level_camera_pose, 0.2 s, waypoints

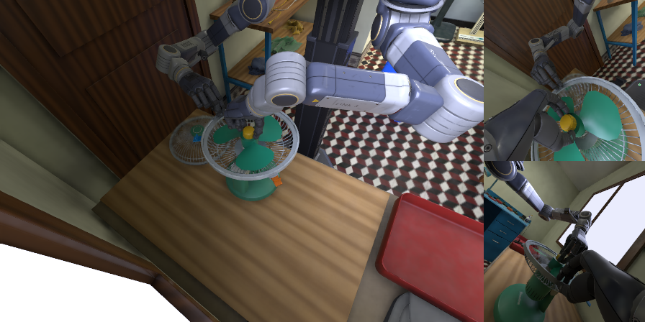R -106 457 505, 43 76 -49, 50 -65 -57, 0, tips 15 41 123, 24 55 126, 6 55 125, -10 42 59, -22 41 54. L -17 437 404, 0 100 -1, 71 -1 -70, 34, tips 16 -22 125, 24 -71 125, 6 -71 125, -10 -42 60, -22 -41 53. Base. Camera 686, -6 82 57, 100 8 0
R473614376543576451550435443000t500500500i500500500m500500500r500500500l500500500 L496609351500600499571499430034t500500500i500500500m500500500r500500500l500500500 B500500500

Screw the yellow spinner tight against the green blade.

R474615376543576451550435442000t503511496i497489495m500492496 L496609351500600500594500465035t499500500r500500504l501500502
